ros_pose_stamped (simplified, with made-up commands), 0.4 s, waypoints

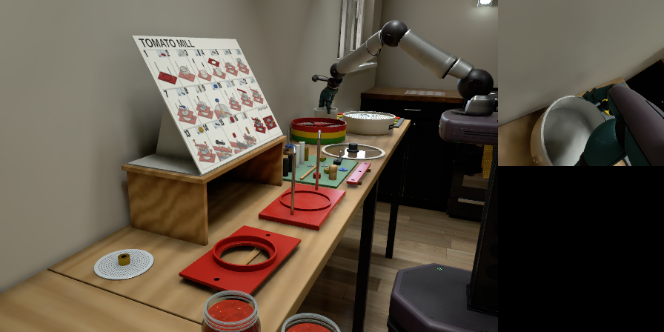R 698 -282 90, 3 -4 -100, 55 -83 5, 96, tips 15 -19 119, 22 110 123, 4 110 124, -13 105 122, -28 102 103. Base. Camera 140 1692 395, 43 -86 -29, -89 -45 0
pose: {position: {x: 0.6977, y: -0.2817, z: 0.0896}, orientation: {x: 0.958, y: 0.287, z: 0.007, w: 0.025}}
gripper: {position: 0.0960}
thumb: {thumb_x: 0.0146, thumb_y: -0.0191, thumb_z: 0.1192}
index: {index_x: 0.0216, index_y: 0.1096, index_z: 0.1227}
middle: {middle_x: 0.0043, middle_y: 0.1098, middle_z: 0.1241}
ring: {ring_x: -0.0125, ring_y: 0.1048, ring_z: 0.1215}
little: {little_x: -0.0284, little_y: 0.1022, little_z: 0.1032}
base: {forward: 0.0000, left: 0.0000, turn_left: 0.000}

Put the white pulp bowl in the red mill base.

pose: {position: {x: 0.6488, y: -0.2432, z: 0.1766}, orientation: {x: 0.916, y: 0.401, z: 0.016, w: 0.019}}
thumb: {thumb_x: 0.0130, thumb_y: -0.0114, thumb_z: 0.1212}
index: {index_x: 0.0196, index_y: 0.0976, index_z: 0.1267}
middle: {middle_x: 0.0039, middle_y: 0.1020, middle_z: 0.1257}
ring: {ring_x: -0.0125, ring_y: 0.1029, ring_z: 0.1222}
little: {little_x: -0.0284, little_y: 0.1020, little_z: 0.1033}
base: {forward: -0.0001, left: -0.0002, turn_left: 0.001}
